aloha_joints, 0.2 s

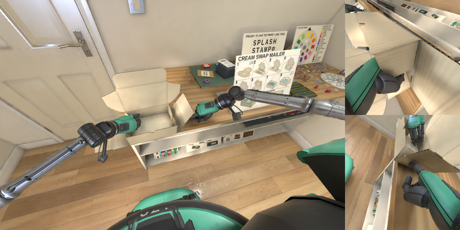R joints 68 76 -87 103 116 -44 -65, 426 -257 818, 1 5 -100, 29 95 5, 0, tips 27 84 87, 34 144 95, 5 40 64, -9 38 58, -21 38 55. L joints 32 49 -53 115 30 -40 -52, 503 100 824, 79 12 -60, 1 98 22, 1, tips 20 -67 111, 14 -96 125, 3 -69 122, -13 -59 116, -29 -95 107. Torso joints 260. Base. Head -14 45. Camera 123 -20 1308, 61 -17 -78, -24 -97 3
[0.552, 0.853, -0.933, 2.015, 0.526, -0.692, -0.914, 0.01, 0.020, -0.067, 0.111, 0.014, -0.096, 0.125, 0.003, -0.069, 0.122, -0.013, -0.059, 0.116, -0.029, -0.095, 0.107, 1.194, 1.319, -1.516, 1.805, 2.019, -0.775, -1.134, 0.00, 0.027, 0.084, 0.087, 0.034, 0.144, 0.095, 0.005, 0.040, 0.064, -0.009, 0.038, 0.058, -0.021, 0.038, 0.055, 0.260, 0.000, 0.000, 0.000, -0.247, 0.784]

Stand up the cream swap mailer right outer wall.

[0.555, 0.856, -0.933, 2.016, 0.524, -0.707, -0.912, 0.00, 0.019, -0.077, 0.103, 0.018, -0.094, 0.126, 0.004, -0.061, 0.119, -0.013, -0.054, 0.113, -0.028, -0.095, 0.107, 1.195, 1.318, -1.515, 1.806, 2.020, -0.776, -1.135, 0.00, 0.028, 0.084, 0.087, 0.026, 0.147, 0.092, 0.005, 0.041, 0.064, -0.009, 0.038, 0.059, -0.020, 0.037, 0.055, 0.260, 0.000, 0.000, 0.000, -0.248, 0.784]
